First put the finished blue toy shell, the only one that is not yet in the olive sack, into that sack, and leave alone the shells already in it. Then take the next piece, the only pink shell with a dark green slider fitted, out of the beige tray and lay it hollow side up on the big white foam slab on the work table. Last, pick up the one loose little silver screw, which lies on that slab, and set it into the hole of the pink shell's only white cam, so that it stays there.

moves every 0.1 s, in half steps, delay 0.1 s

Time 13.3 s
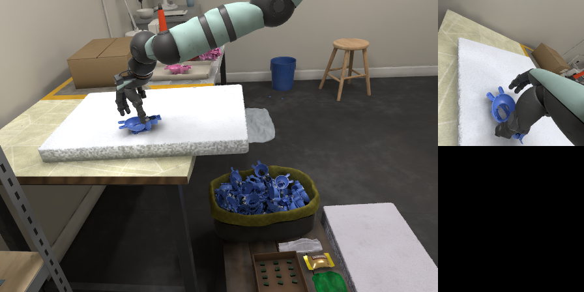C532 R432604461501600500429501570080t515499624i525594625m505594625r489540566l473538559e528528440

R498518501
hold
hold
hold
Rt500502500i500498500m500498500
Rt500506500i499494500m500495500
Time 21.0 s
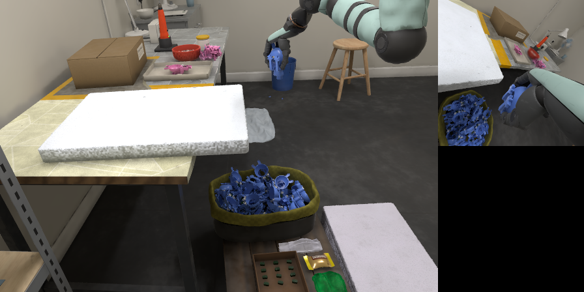C532 R544588517500600500436500577035t515522624i523572625m505573625r488543556l472540551e596551428

hold
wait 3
R500502500
R500508500e500506500
R500516500e498516501
R500524500e498526501
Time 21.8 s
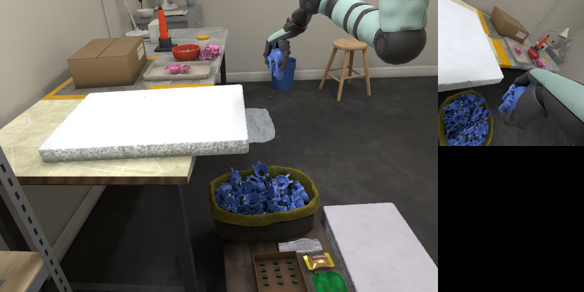C532 R544590517500600500436500577035t515522624i523572625m505573625r488543556l472540551e596552428

R500534500e500534500
R500542500e500538497
R500550500e505538494
R500548500e504538495
R499542498e502540499
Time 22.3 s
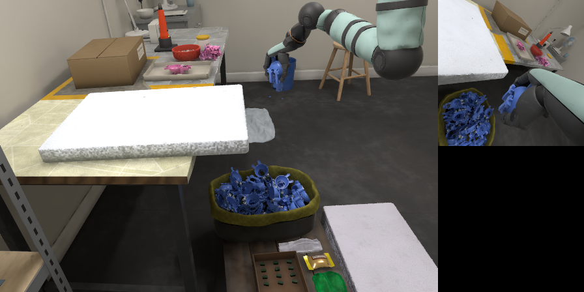C532 R544603517500600500436500577035t515522624i523572625m505573625r488543556l472540551e597562427

R500538500e500540500
R500538500e500540500
R500540500e500540500
R500538500e498540501
R500538500e500540500
